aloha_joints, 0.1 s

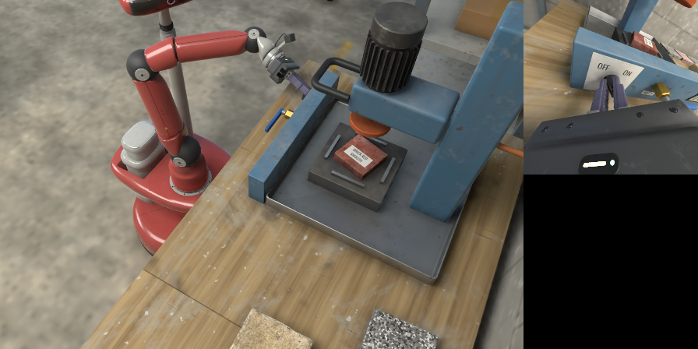R joints -15 -19 22 104 123 -54 34, 446 156 918, 93 -21 -30, 0 -82 57, 10. Torso joints 119. Camera 821 -764 1849, -29 51 -81, 87 50 1
[-0.269, -0.335, 0.391, 1.810, 2.141, -0.941, 0.599, 0.09, 0.119]

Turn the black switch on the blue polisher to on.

[-0.283, -0.349, 0.345, 1.800, 2.232, -0.894, 0.661, 0.00, 0.119]
